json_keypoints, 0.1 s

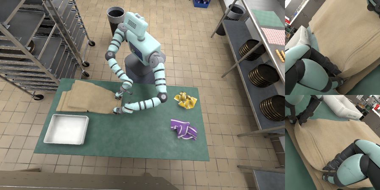R 488 205 18, 13 12 -98, 95 -29 9, 0, tips 11 31 104, 18 40 105, 4 45 105. L 578 299 18, 7 -7 -99, -72 69 -10, 0, tips 13 -30 105, 18 -42 105, 4 -42 105. Base. Camera 687 675 1147, -32 -29 -90, -76 64 7
{"right": {"points": [472.1, 190.2, 136.5, 478.0, 207.8, 17.5, 497.1, 202.0, 19.3], "thumb": [11.0, 31.0, 104.4], "index": [17.6, 39.9, 104.7], "middle": [4.0, 44.9, 104.6]}, "left": {"points": [569.1, 307.4, 137.1, 570.8, 305.9, 16.7, 585.2, 292.1, 18.7], "thumb": [13.1, -30.1, 104.6], "index": [18.0, -42.0, 105.1], "middle": [3.6, -41.7, 104.8]}, "base": [0.0, 0.0, 0.000]}

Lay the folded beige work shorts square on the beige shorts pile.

{"right": {"points": [472.1, 190.4, 137.1, 465.1, 211.8, 16.9, 509.6, 198.2, 21.0], "thumb": [13.0, 14.0, 104.4], "index": [17.6, 63.9, 105.7], "middle": [3.0, 64.9, 105.6]}, "left": {"points": [568.5, 308.6, 139.1, 560.9, 315.7, 17.4, 593.4, 284.7, 21.9], "thumb": [13.1, -14.1, 104.6], "index": [18.0, -62.0, 106.1], "middle": [3.6, -63.7, 105.8]}}
